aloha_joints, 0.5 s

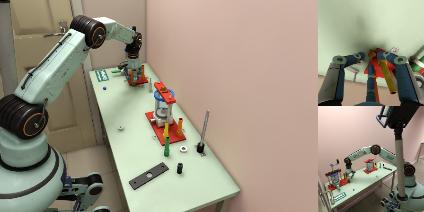R joints -41 45 64 -6 58 -39, 465 435 50, 1 7 -100, 12 99 7, 34, tips 0 -25 146, 22 12 147, -22 12 147. Torso joints 107. Base. Camera 158 -691 741, 31 73 -60, 93 -36 3
[-0.724, 0.787, 1.124, -0.112, 1.018, -0.682, 0.24, 0.000, -0.025, 0.146, 0.022, 0.012, 0.147, -0.022, 0.012, 0.147, 0.107, 0.000, 0.000, 0.000]

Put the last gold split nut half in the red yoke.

[-0.717, 0.791, 1.110, -0.090, 1.020, -0.836, 0.24, 0.000, -0.025, 0.146, 0.022, 0.012, 0.147, -0.022, 0.012, 0.147, 0.107, 0.000, 0.000, 0.000]
